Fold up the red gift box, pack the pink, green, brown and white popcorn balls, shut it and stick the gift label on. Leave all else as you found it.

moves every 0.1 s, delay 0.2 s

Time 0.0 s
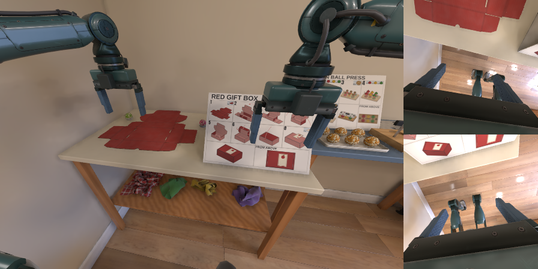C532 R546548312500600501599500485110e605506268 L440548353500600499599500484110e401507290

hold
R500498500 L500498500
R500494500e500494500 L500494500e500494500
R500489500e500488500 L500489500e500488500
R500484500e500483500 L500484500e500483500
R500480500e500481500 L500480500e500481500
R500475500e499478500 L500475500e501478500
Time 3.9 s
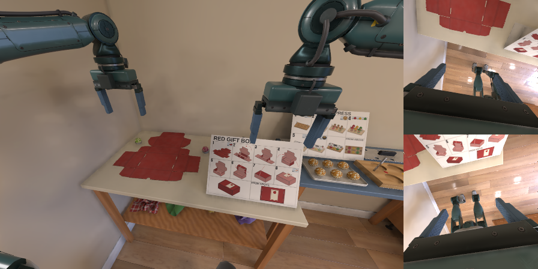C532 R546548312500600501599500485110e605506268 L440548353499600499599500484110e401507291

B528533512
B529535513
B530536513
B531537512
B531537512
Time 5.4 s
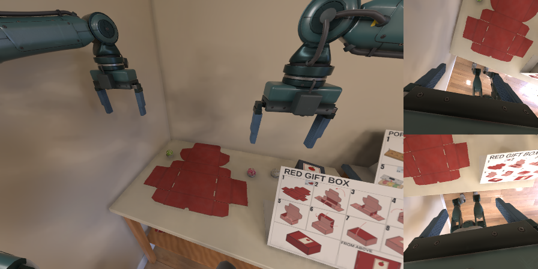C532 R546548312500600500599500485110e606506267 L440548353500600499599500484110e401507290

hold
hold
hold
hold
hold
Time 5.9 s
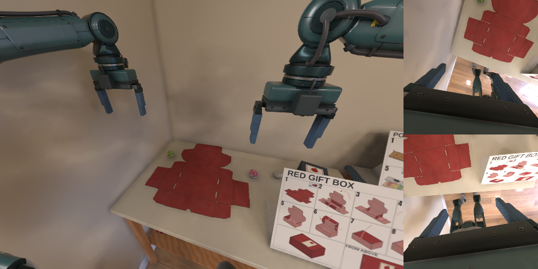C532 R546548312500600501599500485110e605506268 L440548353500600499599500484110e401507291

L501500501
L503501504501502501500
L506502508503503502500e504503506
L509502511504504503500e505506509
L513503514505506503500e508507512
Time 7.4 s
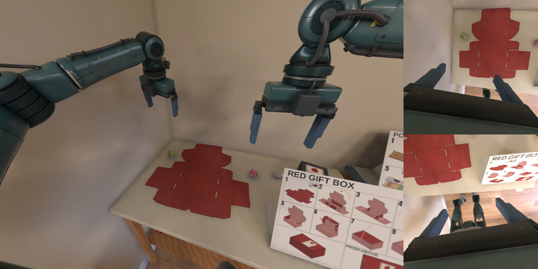C532 R546548312500600501599500485110e606506268 L466555377496596528588517456110e416523309

L525520523507505496500e518540512
L520524522506503495500e517542509
Re500499499 L515529521505501494500e518544507
L509534519503498494500e517545503
L504538517502497495500e516545499
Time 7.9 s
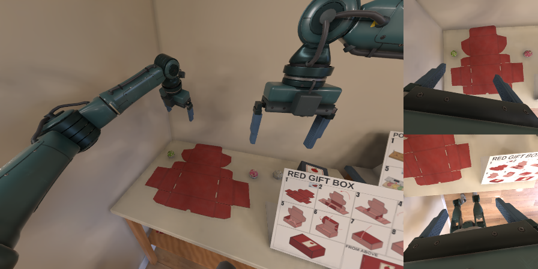C532 R546549312500600501599500485110e606506268 L480567389508591540585515450110e427543316

L498543514500495496500e516544496
L493548510498494496500e515544493
L488552506497493497500e514543490
L485554502496493498500e512539488
L483556498495492499500e511536487
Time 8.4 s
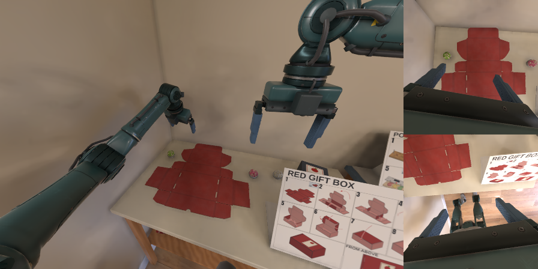C532 R546548312500600501599500485110e605505267 L480589396513591540590506457110e436566315

L482555494494492499500e510533486
L482553490493493500500e509529486
L483549488494494501500e508525486
L485544487494495501500e507521487
L487537487495496501500e506518489
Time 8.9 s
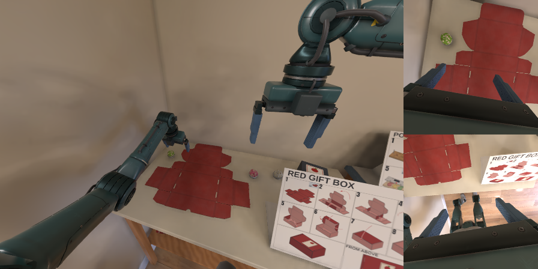C532 R546548312500600501599500485110e605505267 L470619393509595531595501469110e442585308

L489529489495496501500e504513491
L493521491496497501500e503509494
L496512495e501505496
L498505498e500502498
hold
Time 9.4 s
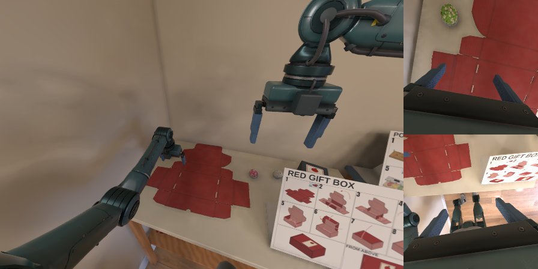C532 R546548312500600501599500485110e605505267 L464636388506597524597500476110e445594303

hold
L500500500
R499501500
R496502501499501502500
R491504502499503505500
R486507504498504507500
R481509505497506510500
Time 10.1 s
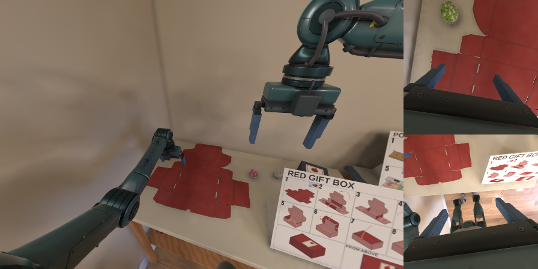C532 R545549312499600500599501484110e605506268 L464636387506597524597500476110e445594302

R475510507496508513500
R470511508495510515500
R465512508494512517500
R461511510492515519500e497514512
R459510512489517521500e496516513
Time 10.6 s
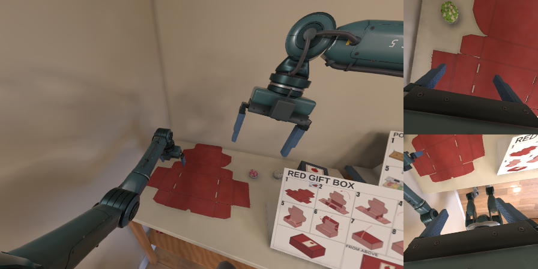C532 R534554315478597495594520471110e605511273 L464636387506597524597500476110e444594302

R456509515487520523500e496520515
R455507518485523524500e496523515
R455504522482525525500
R457503527479527526500
R461503533475530527500
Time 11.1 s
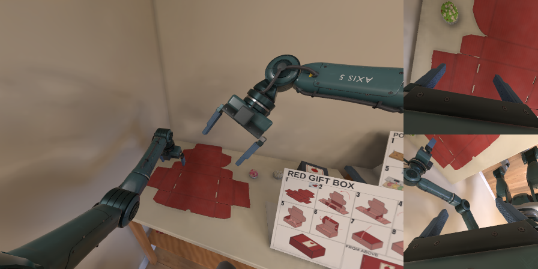C532 R511559323440579491565542436110e602521281 L464636387506597524597500476110e445594302

R466505539472532527500
R472508545470534527500
R480514551467536527500
R490522555464537526500
R500532556462538526500
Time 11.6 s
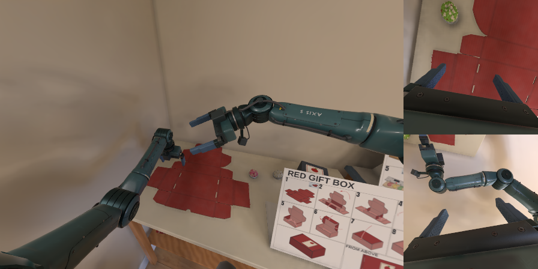C532 R491561342408539507500517401110e598539288 L464636387506597524597500476110e445594302

R509544555461539526500
R518558551460540525500
R526571545460541523500
R533578536460543522500
R539578528460544523500
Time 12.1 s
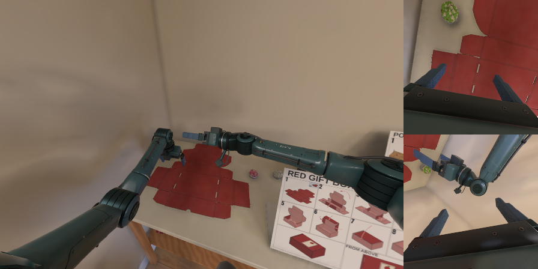C532 R493581371417516554449440439110e592561291 L464636387506597524597500476110e445594302

R542569522461546525500e484528496
R545556519463548528500e483516500
R544539515465550530500e481507505
R539528508467551531500e480500507
R531520500470551531500e480495508
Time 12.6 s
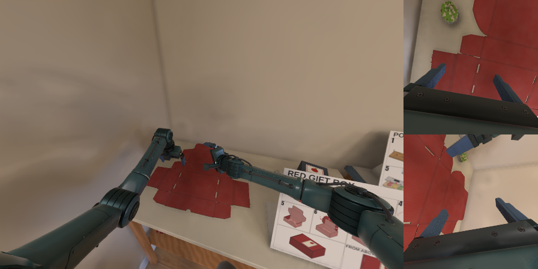C532 R513618386466541585479409536110e584578289 L464636387506597524597500476110e445594302

R523516492473548529500e482493508
R516514486476543526500e485494507
R512512483479539522500e487494505
R508510483483535519500e489494505
R505508484486532516500e491494504
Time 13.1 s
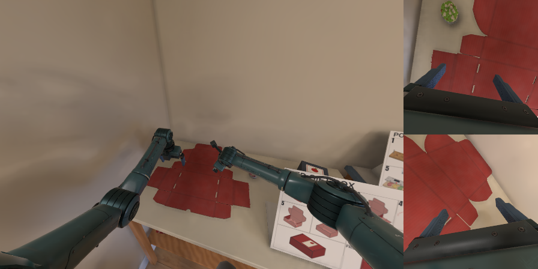C532 R529630385502577564570453554110e575576293 L464636387506597524597500476110e445594302

R503507485488529513500e492496503
R502505486489526511500e493496503
R501504488491523510500e495496503
R501502490492520508500e496496502
R501502491493517506500e496497501
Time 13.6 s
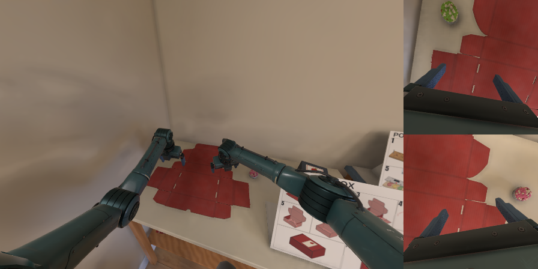C532 R531635376507592538599488510110e571574294 L464636387506597524597500476110e445594302

R501501492495514505500e498498502
R500501494496511504500
R500501496497508502500
R499501497498504501500
hold
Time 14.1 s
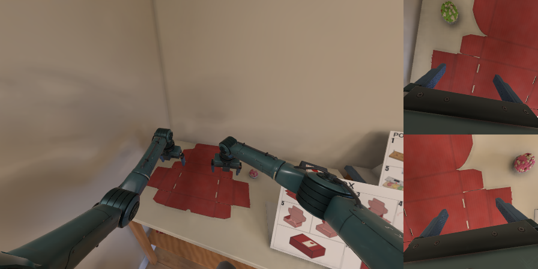C532 R532636372506597525598499480110e569573295 L464636387506597524597500476110e445594302

hold
R501524500500500500460 L500524500500500500460
R501544500500500500460 L500545499500499500460
R501535500500500500460 L500536499499500500460
R500511500500500500460 L501511500500500500460
